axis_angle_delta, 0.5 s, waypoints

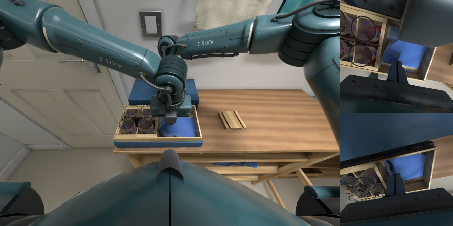R 440 -1 101, -21 0 -98, 1 -100 0, 2. L 363 -2 101, 21 0 -98, 2 -100 0, 2. Base. Head 0 48. Camera 108 0 426, 67 0 -74, 0 -100 0

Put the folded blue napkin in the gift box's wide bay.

right position: 0.1 -3.0 -2.7; gripper: 0.0
left position: 0.1 -3.0 -2.7; rotation: -0.85 -0.47 -0.22 0.1; gripper: 0.3
base: 0.0 0.0 0.0
